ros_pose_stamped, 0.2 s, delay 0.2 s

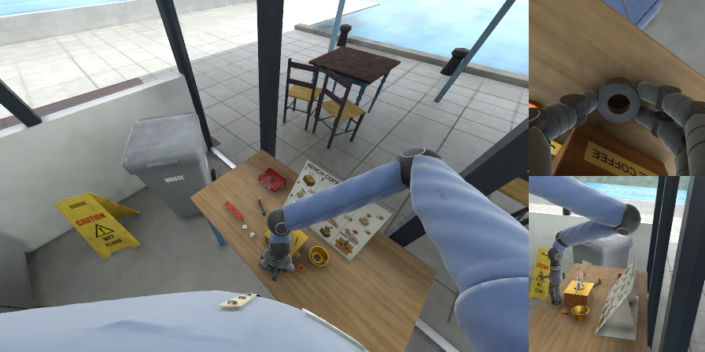R 363 37 29, -1 1 -100, -1 100 1, 41, tips 0 -32 176, 15 31 178, -15 31 178. Camera 130 19 946, 61 19 -77, 29 -96 0
pose: {position: {x: 0.3628, y: 0.0374, z: 0.0291}, orientation: {x: 0.007, y: -1.000, z: -0.004, w: 0.003}}
gripper: {position: 0.0410}
thumb: {thumb_x: 0.0000, thumb_y: -0.0322, thumb_z: 0.1763}
index: {index_x: 0.0152, index_y: 0.0312, index_z: 0.1781}
middle: {middle_x: -0.0152, middle_y: 0.0315, middle_z: 0.1780}

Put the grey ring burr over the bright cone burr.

pose: {position: {x: 0.3633, y: 0.0370, z: 0.0723}, orientation: {x: 0.012, y: -1.000, z: -0.005, w: 0.003}}
gripper: {position: 0.0264}
thumb: {thumb_x: 0.0000, thumb_y: -0.0204, thumb_z: 0.1730}
index: {index_x: 0.0152, index_y: 0.0214, index_z: 0.1760}
middle: {middle_x: -0.0152, middle_y: 0.0217, middle_z: 0.1759}
